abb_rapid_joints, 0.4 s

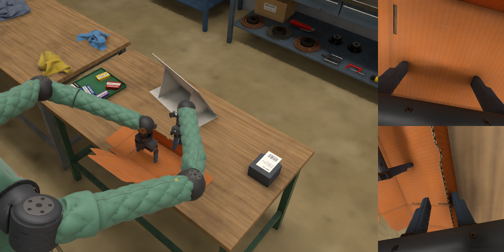R joints 66 21 -79 65 82 -97 -47, 868 -85 863, -35 0 -94, 94 0 -35, 37. L joints 70 26 -98 87 74 -74 64, 770 37 795, -5 0 -100, -1 -100 0, 110. Torso joints 800. Base. Camera -76 -874 2251, 56 42 -71, 61 -79 1
T_ROB_R: MoveAbsJ [66.1,20.7,-79.0,64.7,82.4,-96.9,-47.0], vmax, fine, tool0;
T_ROB_R: g_MoveTo 37.0;
T_ROB_L: MoveAbsJ [69.6,26.3,-98.0,87.2,73.8,-73.8,63.7], vmax, fine, tool0;
T_ROB_L: g_MoveTo 109.6;
Set_torso [800.4];
Set_base [0.0,0.0,0.0];

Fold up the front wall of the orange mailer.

T_ROB_R: MoveAbsJ [63.1,25.3,-80.1,74.3,81.8,-94.5,-42.2], vmax, fine, tool0;
T_ROB_R: g_MoveTo 36.3;
T_ROB_L: MoveAbsJ [69.5,25.6,-98.6,86.2,73.4,-74.5,64.2], vmax, fine, tool0;
T_ROB_L: g_MoveTo 110.0;
Set_torso [798.2];
Set_base [0.1,0.0,0.0];
